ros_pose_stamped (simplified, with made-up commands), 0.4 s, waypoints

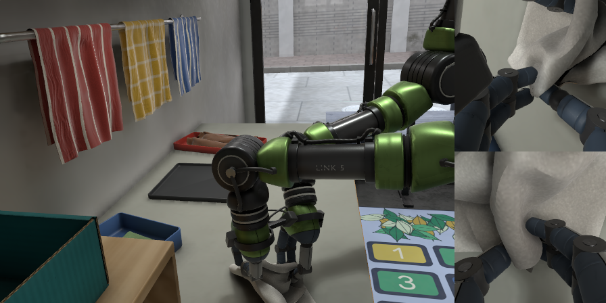R 459 72 25, 16 7 -99, 56 -83 3, 0, tips 0 -6 146, 12 5 148, -12 5 147. L 541 108 73, 22 -52 -82, -46 69 -56, 0, tips 0 12 145, 12 -2 146, -12 -3 147. Base. Camera 397 729 515, 24 -91 -33, -97 -24 -6
right_pose: {position: {x: 0.4590, y: 0.0720, z: 0.0245}, orientation: {x: -0.952, y: -0.294, z: -0.085, w: 0.009}}
right_gripper: {position: 0.0000}
right_thumb: {thumb_x: 0.0000, thumb_y: -0.0065, thumb_z: 0.1461}
right_index: {index_x: 0.0115, index_y: 0.0046, index_z: 0.1477}
right_middle: {middle_x: -0.0115, middle_y: 0.0046, middle_z: 0.1473}
left_pose: {position: {x: 0.5412, y: 0.1076, z: 0.0728}, orientation: {x: -0.260, y: 0.919, z: -0.294, w: 0.038}}
left_gripper: {position: 0.0000}
left_thumb: {thumb_x: 0.0000, thumb_y: 0.0124, thumb_z: 0.1453}
left_index: {index_x: 0.0115, index_y: -0.0016, index_z: 0.1463}
left_middle: {middle_x: -0.0115, middle_y: -0.0030, middle_z: 0.1474}
base: {forward: 0.0000, left: 0.0000, turn_left: 0.000}

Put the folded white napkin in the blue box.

right_pose: {position: {x: 0.4550, y: 0.0644, z: 0.0419}, orientation: {x: -0.931, y: -0.307, z: -0.199, w: 0.005}}
right_thumb: {thumb_x: 0.0000, thumb_y: 0.0221, thumb_z: 0.1281}
right_index: {index_x: 0.0115, index_y: -0.0192, index_z: 0.1346}
right_middle: {middle_x: -0.0115, middle_y: -0.0180, middle_z: 0.1351}
left_pose: {position: {x: 0.5412, y: 0.1077, z: 0.0737}, orientation: {x: -0.260, y: 0.919, z: -0.294, w: 0.038}}
left_thumb: {thumb_x: 0.0000, thumb_y: -0.0136, thumb_z: 0.1310}
left_index: {index_x: 0.0115, index_y: 0.0181, index_z: 0.1346}
left_middle: {middle_x: -0.0115, middle_y: 0.0194, middle_z: 0.1349}
base: {forward: -0.0002, left: 0.0001, turn_left: 0.000}
